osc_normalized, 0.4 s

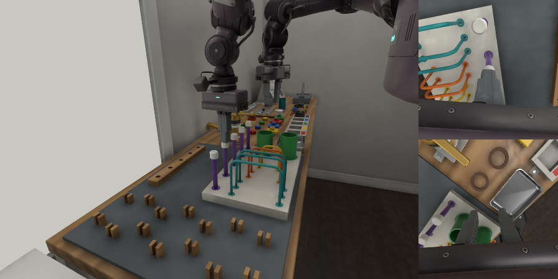R 406 -306 190, 1 0 -100, -70 -71 0, 30. L 460 6 144, 0 0 -100, 97 -25 0, 0. Base. Camera 249 496 327, 44 -83 -33, -89 -45 -5

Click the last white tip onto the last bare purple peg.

[-0.006, -0.001, 0.003, 0.000, 0.000, 0.000, 0.45, -0.007, 0.001, -0.101, 0.000, 0.000, 0.000, 0.99, 0.000, 0.000, 0.000]
